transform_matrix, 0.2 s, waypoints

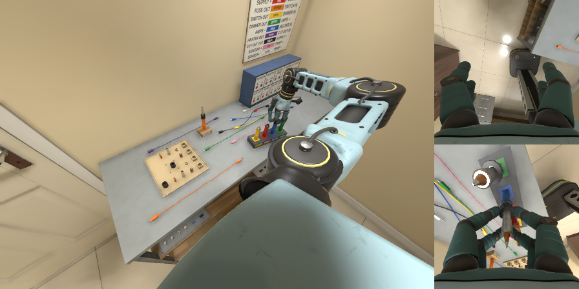R 230 -697 134, 6 7 -100, -70 71 1, 16, tips 19 -16 130, 19 16 131, -19 5 127, -19 -5 127. L 391 268 328, 0 0 -100, 0 -100 0, 112, tips 19 66 131, 19 -66 131, -19 -66 131, -19 66 131. Base. Head -52 50. Camera 100 -62 619, 40 -51 -76, -78 -62 0
right matrix: -0.707 -0.704 0.064 0.230 -0.700 0.710 0.073 -0.697 -0.097 0.007 -0.995 0.134; gripper: 0.016; thumb: 0.019 -0.016 0.130; index: 0.019 0.016 0.131; middle: -0.019 0.005 0.127; ring: -0.019 -0.005 0.127
left matrix: 1.000 0.001 -0.002 0.391 0.001 -1.000 0.000 0.268 -0.002 0.000 -1.000 0.328; gripper: 0.112; thumb: 0.019 0.066 0.131; index: 0.019 -0.066 0.131; middle: -0.019 -0.066 0.131; ring: -0.019 0.066 0.131
base: 0.000 0.000 0.000
head: -0.901 0.864

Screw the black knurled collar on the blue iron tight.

right matrix: -0.967 -0.238 0.095 0.235 -0.236 0.971 0.023 -0.706 -0.098 0.000 -0.995 0.134; gripper: 0.002; thumb: 0.019 0.004 0.121; index: 0.019 -0.016 0.113; middle: -0.019 -0.014 0.116; ring: -0.019 0.013 0.116
left matrix: 1.000 0.001 -0.001 0.391 0.001 -1.000 -0.001 0.269 -0.001 0.001 -1.000 0.328
head: -0.899 0.865
